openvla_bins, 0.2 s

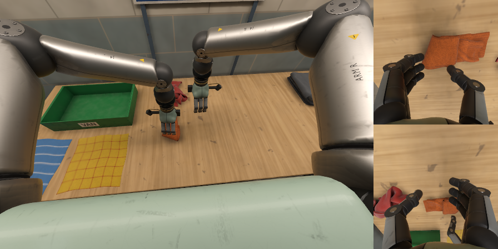R 63 -106 668, 1 54 84, 11 84 -54, 55, tips 0 -37 145, 23 36 147, 0 35 147, -23 36 147. L -84 8 650, -1 54 84, 6 -84 54, 47, tips 0 33 145, 23 -32 147, 0 -32 147, -23 -32 147. Base. Head -5 57. Camera 649, 0 -54 -84

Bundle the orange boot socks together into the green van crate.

128 128 128 128 128 128 112 128 128 128 128 128 128 128 128 128 128 128 128 129 133 125 128 130 131 119 128 129 128 128 127 128 128 127 128 128 127 128 128 128 128 128 128
